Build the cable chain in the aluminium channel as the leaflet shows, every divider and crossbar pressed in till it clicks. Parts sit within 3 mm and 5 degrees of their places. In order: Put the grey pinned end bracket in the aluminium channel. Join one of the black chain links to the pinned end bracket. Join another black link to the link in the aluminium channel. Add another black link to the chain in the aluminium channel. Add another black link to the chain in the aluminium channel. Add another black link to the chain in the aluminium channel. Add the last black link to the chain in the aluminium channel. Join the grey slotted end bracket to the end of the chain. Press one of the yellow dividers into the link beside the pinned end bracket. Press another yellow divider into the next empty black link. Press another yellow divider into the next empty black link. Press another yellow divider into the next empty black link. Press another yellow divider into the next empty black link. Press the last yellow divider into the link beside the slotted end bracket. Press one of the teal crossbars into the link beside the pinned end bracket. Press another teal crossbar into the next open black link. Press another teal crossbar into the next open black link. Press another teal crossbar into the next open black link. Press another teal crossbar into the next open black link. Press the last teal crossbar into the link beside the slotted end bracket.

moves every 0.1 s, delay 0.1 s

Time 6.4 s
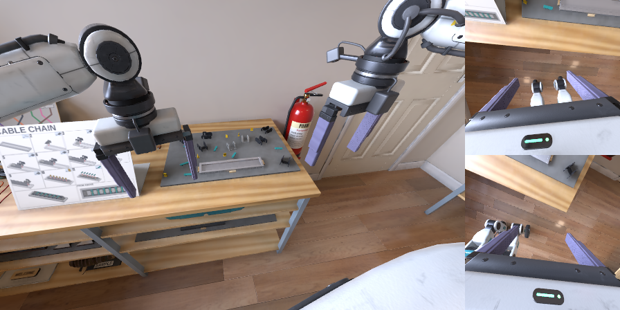C541 R562569326500600500593500538128e621513282 L460579311500600500593500538128e404526264 E478541

hold
B500500498
B500500491
B500500483
B500500474
R501500500 L501500500 B500500466
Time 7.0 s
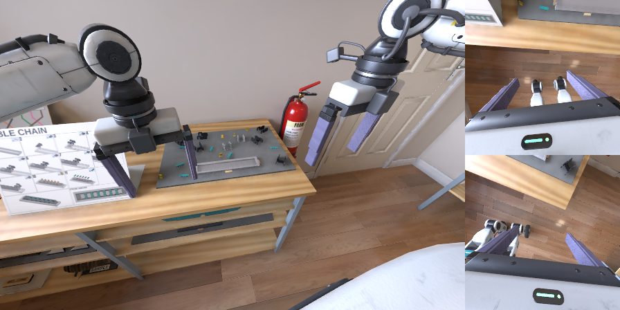C541 R562569326500600500593500538128e621513283 L460579311500600500593500538128e403526263 E478541

B500500458
B500500451
B501500445
R501500499 B501500439
L501500501 B500500433
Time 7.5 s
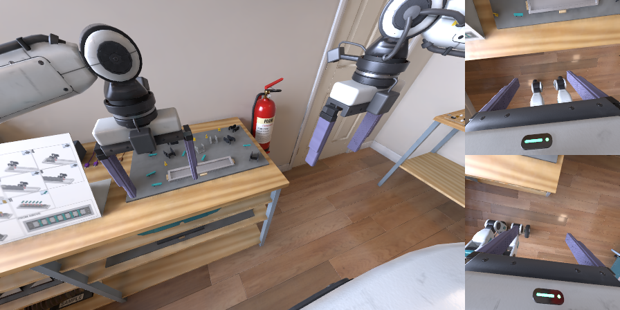C541 R562569326500600500593500538128e620513284 L460579311500600500593500538128e403526262 E478541

B500500428
B500500425
B500500423
R500500500 B500500421
B501500419
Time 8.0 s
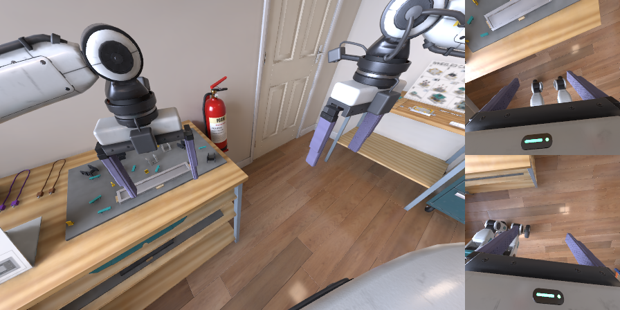C541 R562569326500600500593500538128e620513285 L460579312500600500593500538128e403526261 E478541

B501500419
B500500421
B500500423
B500500425
B501500428
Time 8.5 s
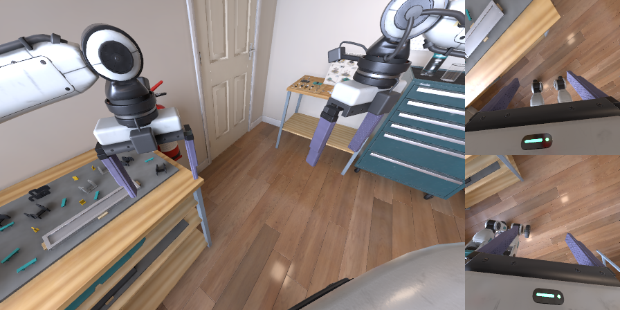C541 R562569326500600500593500538128e620514285 L460579312500600500593500538128e403526261 E478541

B501500433
B500500438
B500500444
B500500451
R499500500 L499500500 B500500458
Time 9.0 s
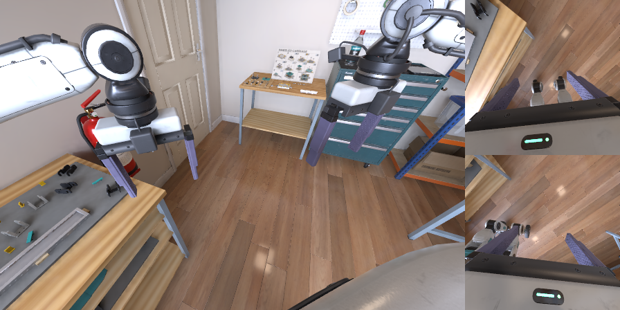C541 R562569326500600500593500538128e620514284 L460579312500600500593500538128e403526263 E478541

B500500466
R499500500 B500500474
B500500482
R499500501 L499500499 B500500490
B503500499
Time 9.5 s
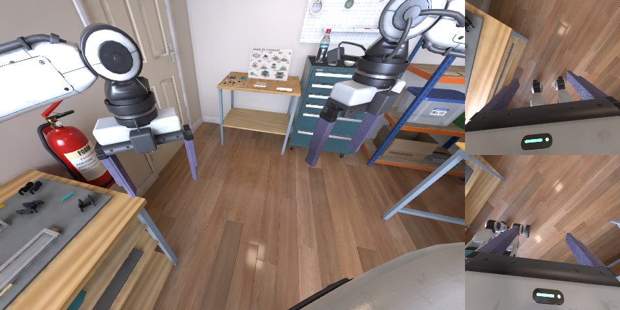C541 R562569326500600500593500538128e621513282 L460579311500600500593500538128e404526264 E478541

L499500500 B510500506
B521500511
B532500515
B541501520
R499500501 L499501501 B549501525
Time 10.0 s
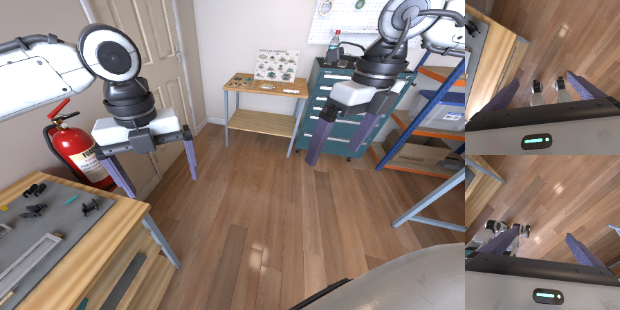C541 R562569326500600500593500538128e621513282 L460579311500600500593500538128e403526264 E478541

B555501528
B560502530
B564502532
B566502533
B565502533
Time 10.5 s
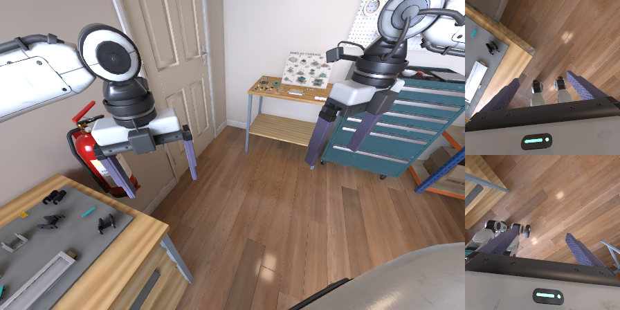C541 R562569326500600500593500538128e624512277 L460579311500600500593500538128e405526262 E478541

B562502532
B558502530
B553502527
B546501523
B537500519
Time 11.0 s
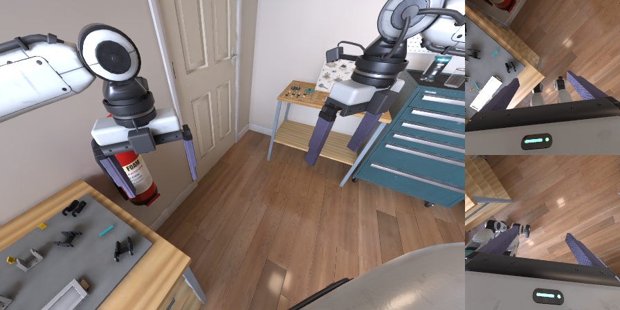C541 R562569326500600500593500538128e623512278 L460579311500600500593500538128e405526262 E478541

B527500514
B517500509
hold
R501500499
hold
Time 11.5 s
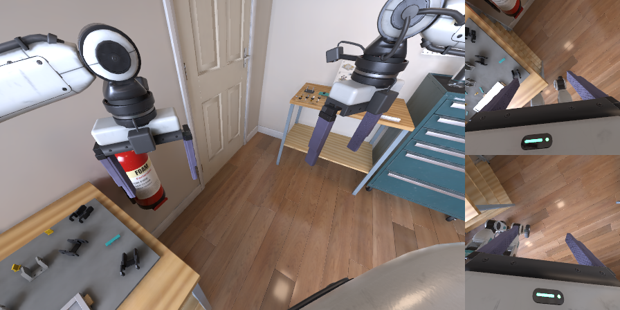C541 R562569326500600500593500538128e621512282 L460579311500600500593500538128e404526264 E478541

hold
hold
hold
hold
L495501497500499500500
L488502492500497500500
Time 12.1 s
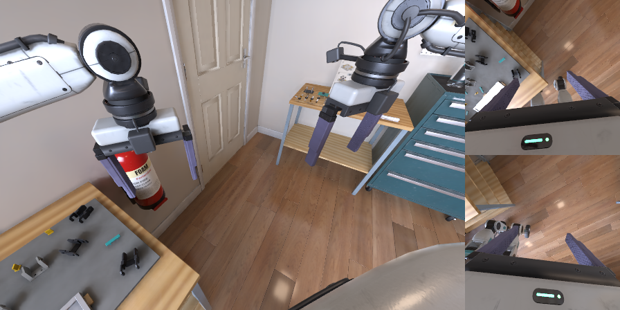C541 R562569326500600500593500538128e621513282 L460579311500600500593500538128e403526264 E478541

L478504485500495500500
L468505479500493500500
L460507474500492500500
L455508471499491500500
L453508470499490500500e466505458
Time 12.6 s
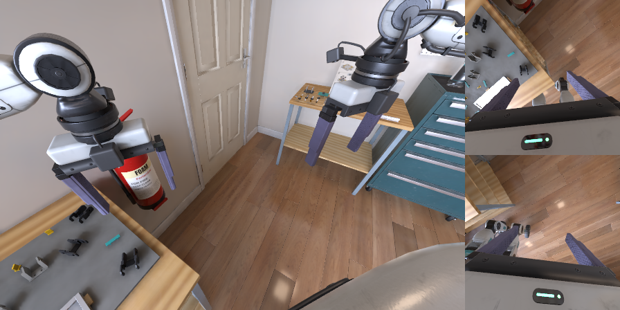C541 R562569326500600500593500538128e621513282 L446581302500600501588500547128e390529253 E478541

L453508469499489500500
L453508469499489500500
L453508469499490500500
L453508470499490501500
L453508470499490501500
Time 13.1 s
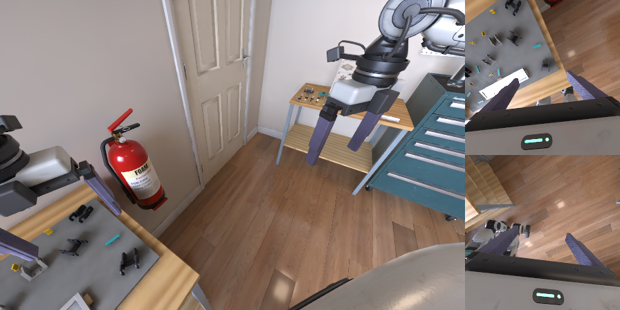C541 R562568326500600500593500538128e621513282 L420585285501600501577499564128e374533227 E478541

L453508469500490500500
L453508469500490500500
L453508469499490501500e498502452
L454508471499490501500
L459507473500491501500
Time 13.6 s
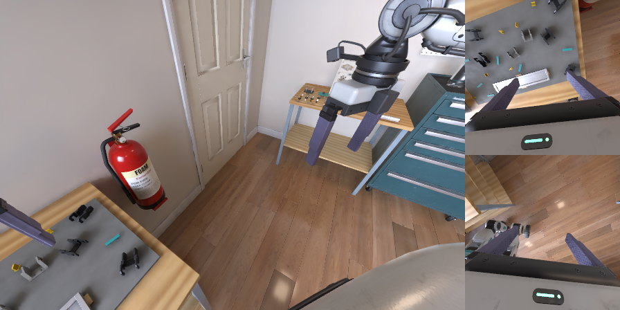C541 R562569326500600500593500538128e622513282 L394590268501600500563499577128e369537199 E478541

L465506476499492501500
L475504484499494500500
L484503491500497500500
L493501496500499501500
L498500499
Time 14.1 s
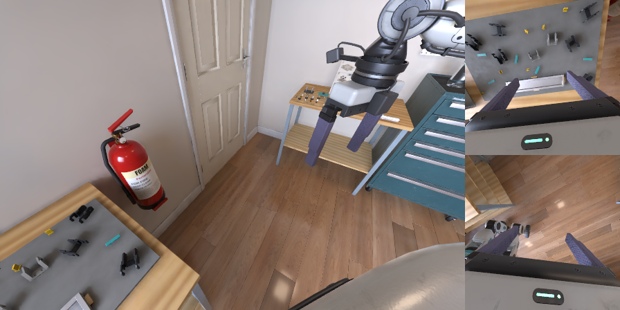C541 R562569326500600500593500538128e622513282 L377593257501600500553499585128e370538183 E478541

hold
L500500500
E502500
E517499
E545497
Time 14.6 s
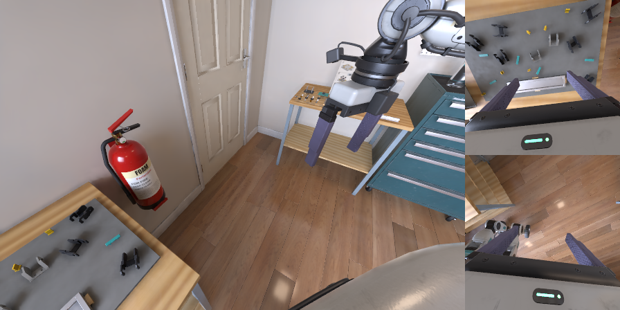C541 R562569326500600500593500538128e621513282 L377593257500600500553500585128e370538183 E478541

E580494
E610492
E629491
E633491
E622491
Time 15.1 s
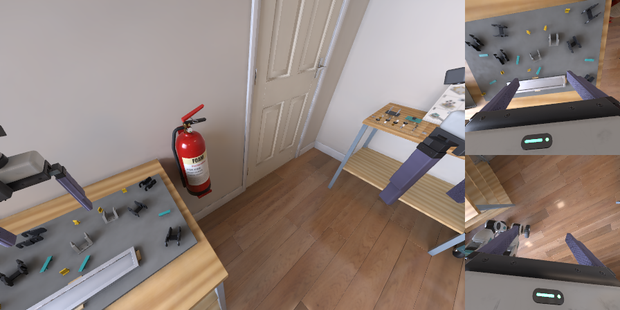C540 R592569298500600500600500503128e633513235 L395594298500600500579500561128e363539231 E498540

E597493
E561495
hold
hold
hold
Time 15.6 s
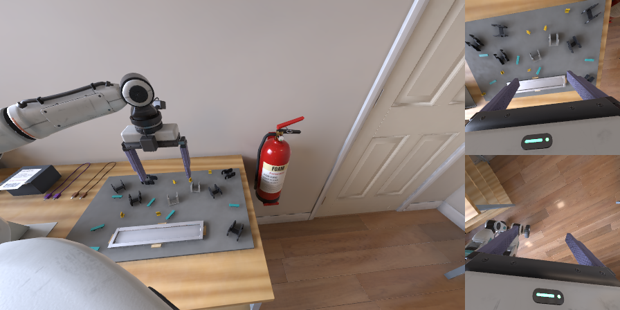C537 R616570237500600500586500449128e616514163 L449595343500600500600500509128e386540304 E531537

hold
hold
hold
L496502497500500500460
L490506492500500500460
L480511485500500500460
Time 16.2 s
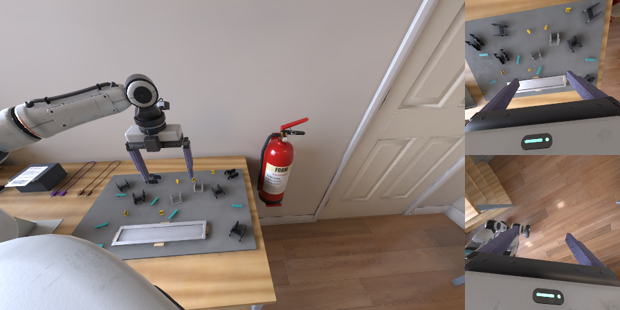C537 R616570236500600500585500448128e615514161 L449596343500600500600500508128e386540304 E531537

L471516478500500500460
L465521473500501500460
L461525470499501500466e474501451
L460528471e478501449
L462531474500501500500e485498452
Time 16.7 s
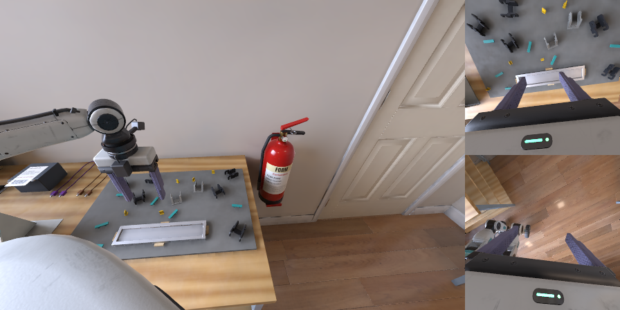C537 R616570236500600500585500448128e615514162 L431606329500600500600500507088e374539284 E531537

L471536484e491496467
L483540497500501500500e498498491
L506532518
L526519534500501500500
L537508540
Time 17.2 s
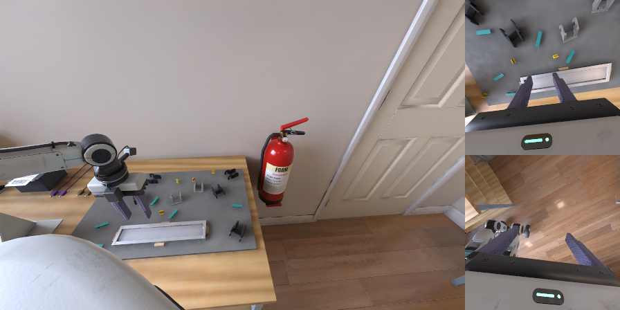C537 R616570236500600500585500448128e616514162 L424625329501600500600499505054e371539275 E531537

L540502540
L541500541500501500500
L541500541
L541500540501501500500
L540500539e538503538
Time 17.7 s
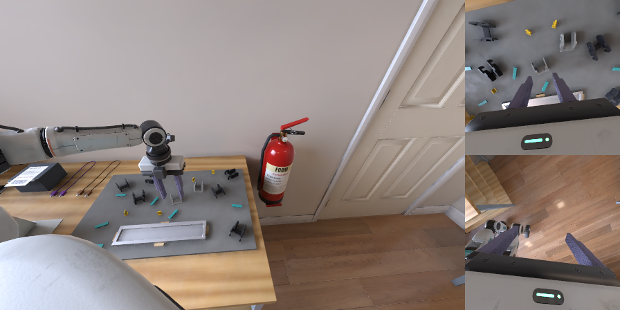C537 R616570236500600500585500448128e615514161 L446626352500600499600500504054e387543304 E531537

L537501535e537501532
L532503530501501500500e532501524
L522505522
L513505513
L505504506
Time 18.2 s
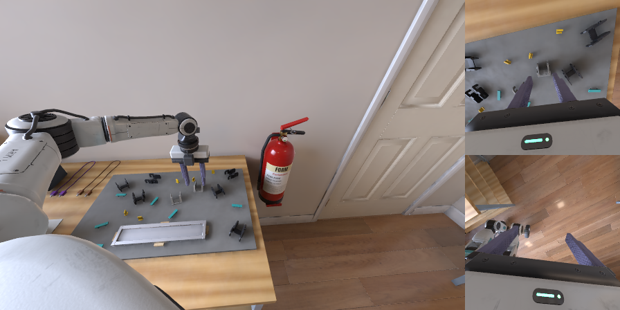C537 R616570236500600500585500448128e615514161 L463628367499600499600501502054e406544321 E531537

L501502502
L500500500
hold
hold
hold
L500506500
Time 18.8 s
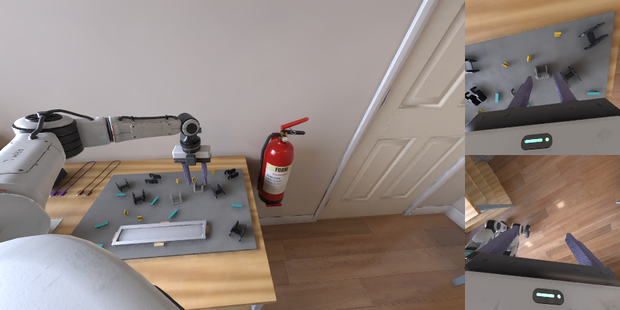C537 R616570236500600500585500448128e615514162 L464628368500600500600500502054e407545322 E531537

L499512499
L499513499
L500511500
L500509500
L500506500
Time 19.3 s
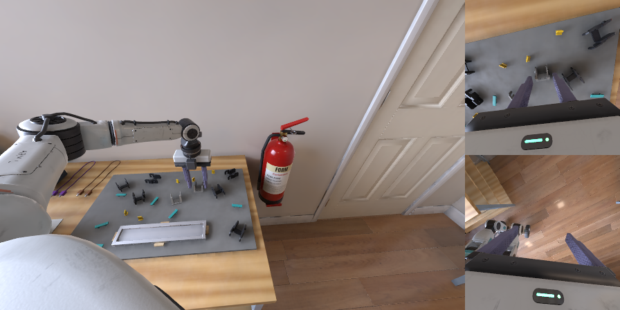C537 R616570236500600500585500448128e615514162 L464634368500600500600500502054e408546322 E531537

L500503500
L500501500500500499460
L500501501500500499460
L500500500500500500460
L500500500
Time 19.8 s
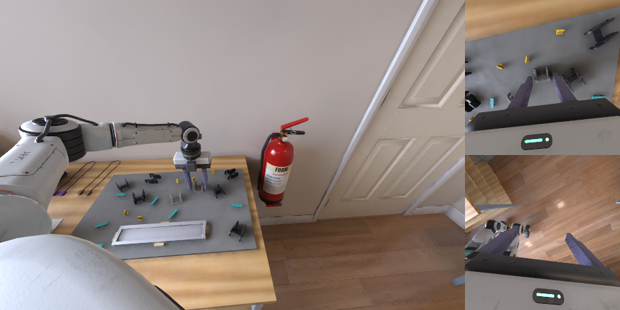C537 R616570236500600500585500448128e615514162 L464635368500600500600500502054e408547322 E531537

hold
L500500500500500500461
L500499500
L500492500
L499483499
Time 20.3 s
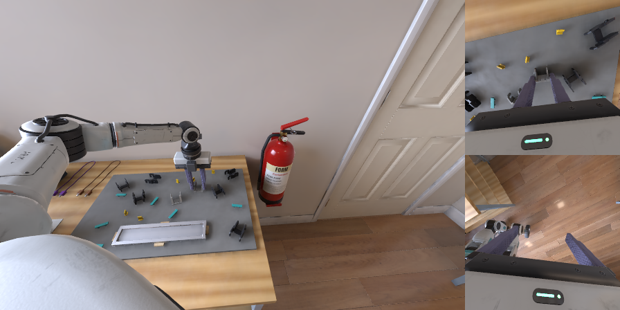C537 R616570236500600500585500448128e615514161 L464635368500600500600500502039e408547322 E531537

L495478496500503500500
L491477491500508500500
L482482482500515500500
L474488474500522500500
L467495468500528500500
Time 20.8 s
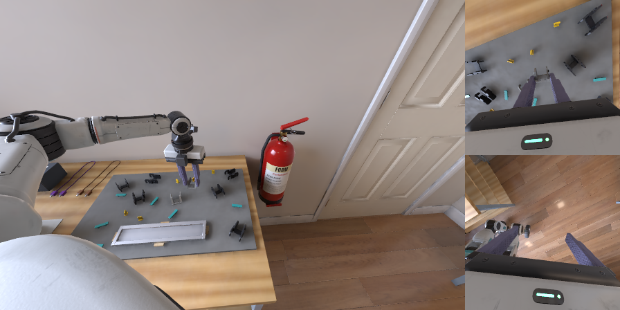C537 R616570236500600500585500448128e615514161 L457624362500600501599500485039e401544318 E531537

L462499463499531500500
L461501461499532501500
L461500462499533501500
L461500462499533500500
Re500500499 L461500462499532500500e473496451
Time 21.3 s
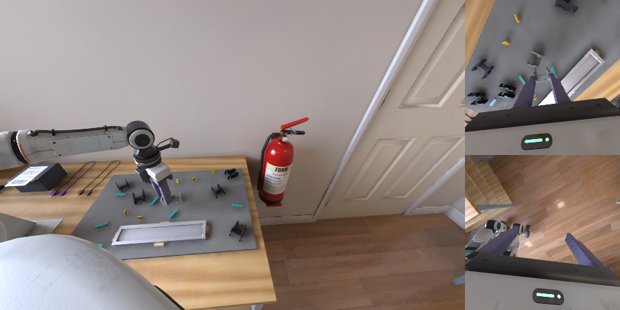C537 R616570236500600500585500448128e615514162 L437623342500600501573500431039e381542297 E531537

L461500462499533501500e477497449
L462501462499533501500
L465505465499529500500
L470509471500525500500
L479511480500518500500
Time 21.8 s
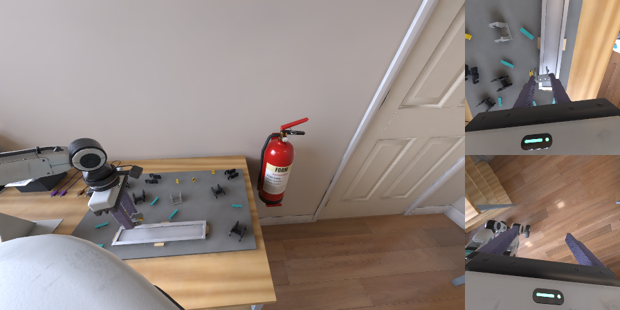C537 R616570236500600500585500448128e615514162 L416625322501600500523500403039e370538269 E531537

L487511488500511501500e498500484
L494507494e499503493
L498502499500501500500e500499499
Le500498501
hold
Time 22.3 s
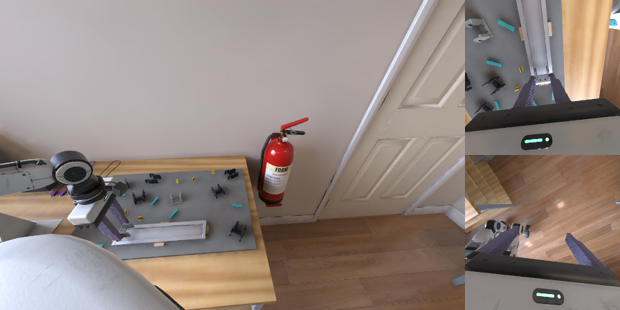C537 R616570236500600500585500448128e615514162 L411629317500600500508500400039e369537260 E531537

hold
hold
L499501501500501500500
L499506501
L500510500
L500510500
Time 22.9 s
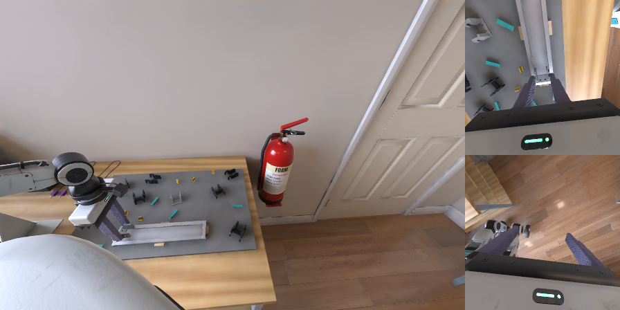C537 R616570236500600500585500448128e615514162 L411630318500600500507500400039e369537261 E531537

L500508500
L499506500
L499504500
L499503500
hold
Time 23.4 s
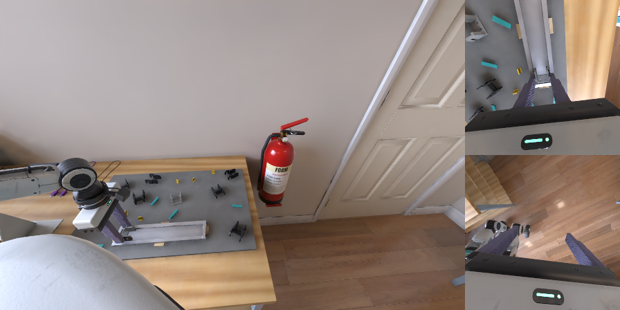C537 R616570236500600500585500448128e615514161 L411634318500600500507500400039e369537263 E531537

hold
L500502500500500500510
L500502500500500500509
hold
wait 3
L500498500
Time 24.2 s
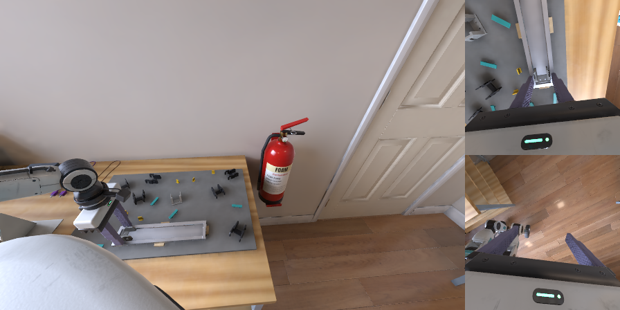C537 R616570236500600500585500448128e615514161 L411635317500600500507500400048e369537263 E531537

L500490500
L500482501
L500481506e499501496
L500484513500501500506e500505504
L499491527500503500500e502506519
